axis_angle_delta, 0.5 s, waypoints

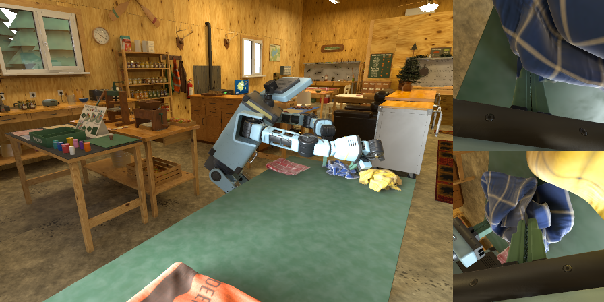R 631 -232 856, -31 63 -71, 31 -64 -71, 2. L 503 -83 814, 0 0 -100, -5 -100 0, 0. Base. Camera 348 -1737 1374, -26 92 -29, 96 27 -2

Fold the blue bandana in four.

right position: -0.1 -0.1 0.3; rotation: -0.98 -0.21 -0.03 0.1; gripper: 0.5
left position: 0.0 0.1 -0.3; rotation: 0.06 0.31 -0.95 1.4; gripper: 0.5
base: 0.0 0.0 0.0
